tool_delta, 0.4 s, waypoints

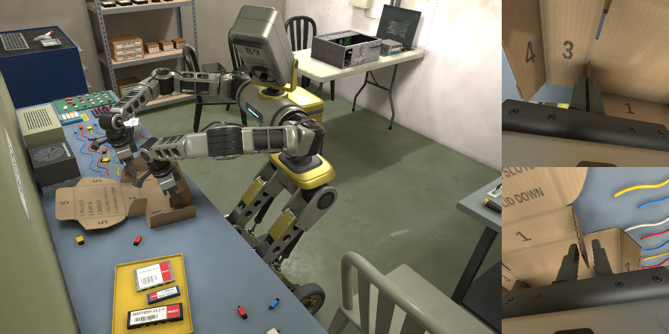R -419 762 1107, 16 98 6, -38 0 93, 22. L -242 777 963, 22 97 9, -38 0 92, 2. Base. Camera 815, 1 56 83, 100 -1 0

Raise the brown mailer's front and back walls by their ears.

R506500500500474501500 L503500509500494500498 B500500500
